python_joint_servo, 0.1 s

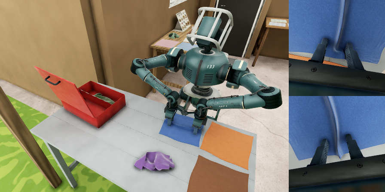R joints 99 24 -114 112 91 -69 -10, 378 -61 13, 0 0 -100, 99 10 0, 41. L joints 105 31 -121 120 90 -63 1, 358 108 13, 0 -1 -100, -99 -11 0, 41. Torso joints 358. Base. Camera 1124 243 833, -66 -45 -60, -55 84 -2
right.servo_j([1.733, 0.413, -1.987, 1.949, 1.582, -1.196, -0.168])
right.gripper.move(0.041)
left.servo_j([1.834, 0.549, -2.115, 2.099, 1.572, -1.101, 0.022])
left.gripper.move(0.041)
torso.move(0.358)
base.move(0.000, 0.000, 0.000)

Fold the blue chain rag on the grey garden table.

right.servo_j([1.731, 0.412, -1.988, 1.949, 1.580, -1.195, -0.167])
left.servo_j([1.830, 0.548, -2.117, 2.098, 1.567, -1.099, 0.024])
